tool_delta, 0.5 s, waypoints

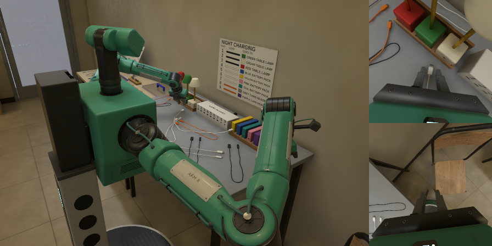R 323 506 690, 25 97 0, -2 0 -100, 25. L -14 661 1600, 21 87 45, 90 1 -43, 28. Base. Camera 723, 0 45 89, 100 -1 0

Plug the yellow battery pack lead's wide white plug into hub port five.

R500500500 L476504543498500504500 B500500500
